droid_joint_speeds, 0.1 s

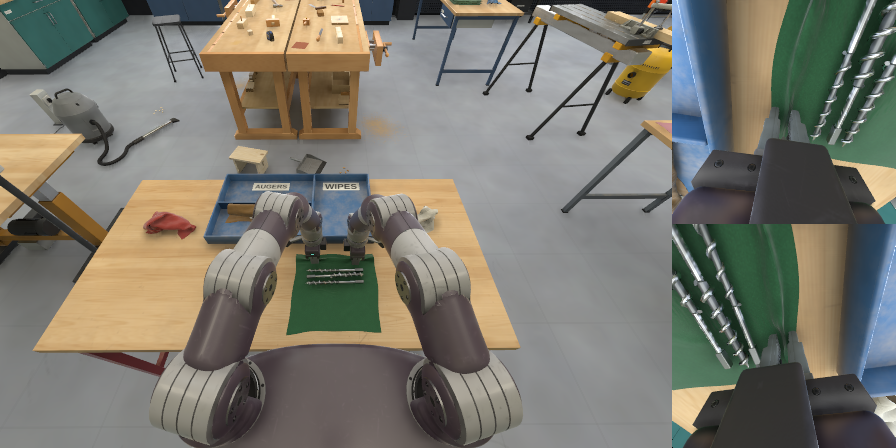R joints -14 70 19 62 0 29 -76, 522 -72 813, 1 0 -100, 100 1 1, 15. L joints -13 73 11 66 0 29 -77, 527 79 813, 0 0 -100, -100 0 0, 16. Torso joints 807. Base. Head 0 52. Camera 18 0 1676, 61 0 -79, 0 -100 0

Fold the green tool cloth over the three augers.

[-0.01, -0.02, 0.01, 0.02, 0.01, -0.01, 0.00, 0.87, 0.00, -0.01, 0.01, 0.01, 0.00, -0.03, 0.00, 0.86, 0.000, 0.000, 0.000, 0.00, 0.00, 0.00]
